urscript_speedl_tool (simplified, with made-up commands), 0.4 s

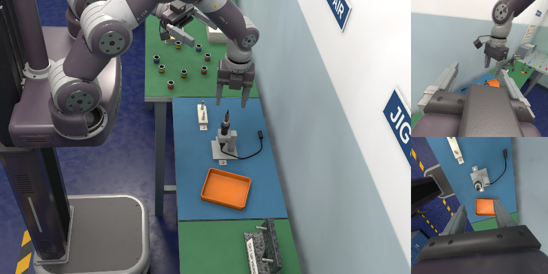R 145 831 922, 0 100 0, 100 0 -5, 61. L 55 724 1086, 77 7 -63, -64 10 -76, 94. Base. Camera 1077, 6 73 68, 100 -9 0

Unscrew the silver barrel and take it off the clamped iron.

right: speedl(in_tool([0.034, -0.002, 0.030, -0.01, -0.01, 0.72]), a=5)
right: rq_move(111)
left: speedl(in_tool([0.000, 0.000, 0.000, 0.00, 0.00, 0.00]), a=5)
left: rq_move(0)
set_base([0.000, 0.000, 0.000])
